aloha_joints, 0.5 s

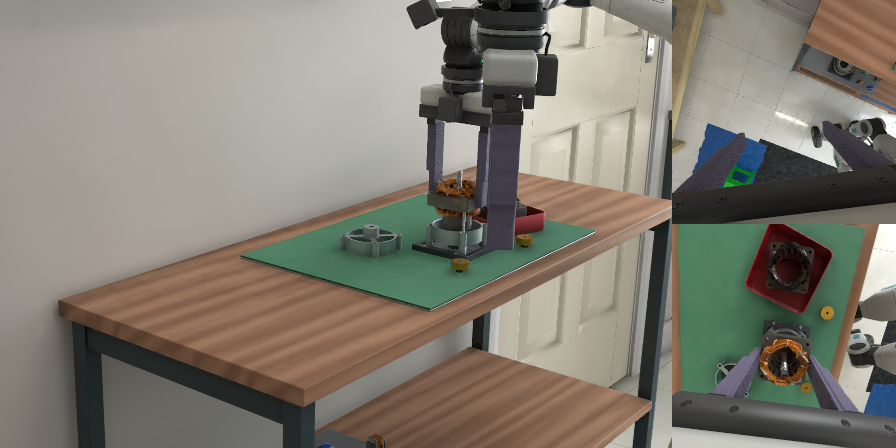R joints 113 41 -116 102 -75 77 -3, 460 -197 896, 0 0 -100, -86 51 0, 75. L joints -17 120 23 93 119 -92 15, 408 447 1045, 0 0 -100, 0 -100 0, 128. Torso joints 308. Base. Camera 432 1514 1343, 12 -95 -28, -99 -13 2
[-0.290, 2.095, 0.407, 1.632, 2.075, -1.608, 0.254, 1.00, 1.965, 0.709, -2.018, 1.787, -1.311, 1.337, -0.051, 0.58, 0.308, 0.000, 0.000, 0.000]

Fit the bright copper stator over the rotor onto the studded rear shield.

[-0.288, 2.094, 0.406, 1.633, 2.074, -1.608, 0.254, 1.00, 1.946, 0.708, -2.025, 1.791, -1.330, 1.318, -0.044, 0.51, 0.308, 0.000, 0.000, 0.000]
